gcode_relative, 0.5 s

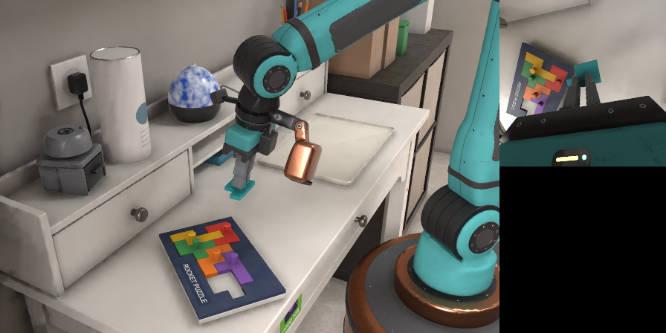R 430 355 94, 22 0 -98, 1 -100 1, 11. Camera 18 1093 558, 42 -78 -46, -89 -46 -1

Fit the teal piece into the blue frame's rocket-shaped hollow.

G91 G1 X-46.9 Y110.0 Z-0.7 A-0.1 B0.1 C28.7 S0.4
